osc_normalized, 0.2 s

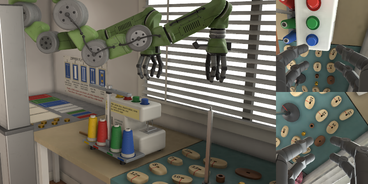R 465 -587 391, 0 0 -100, 66 75 0, 30, tips 19 -23 147, 18 23 146, -18 23 146, -18 -23 146. L 441 -263 361, 0 0 -100, 100 7 0, 50, tips 19 33 147, 18 -33 146, -18 -33 146, -18 33 147. Base. Camera -578 -1281 606, 66 72 -22, 73 -68 1

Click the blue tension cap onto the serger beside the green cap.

done
